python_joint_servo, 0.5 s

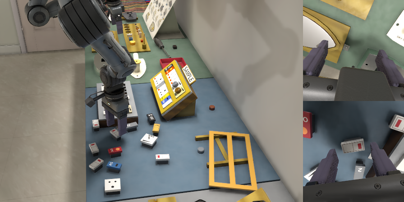R joints 41 77 -102 123 -38 -37 91, 182 -351 50, 0 0 -100, -45 89 0, 62. L joints -25 1 14 131 0 -100 -5, 292 357 151, 10 14 -99, 14 -98 -12, 94. Torso joints 559. Base. Camera 80 -1340 789, 19 82 -54, 97 -23 0
right.servo_j([0.720, 1.351, -1.788, 2.142, -0.655, -0.646, 1.586])
right.gripper.move(0.062)
left.servo_j([-0.437, 0.013, 0.248, 2.289, 0.008, -1.740, -0.091])
left.gripper.move(0.094)
torso.move(0.559)
base.move(0.000, 0.000, 0.000)

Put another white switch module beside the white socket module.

right.servo_j([0.739, 1.307, -1.855, 2.085, -0.591, -0.640, 1.562])
left.servo_j([-0.437, 0.012, 0.248, 2.288, 0.008, -1.739, -0.091])
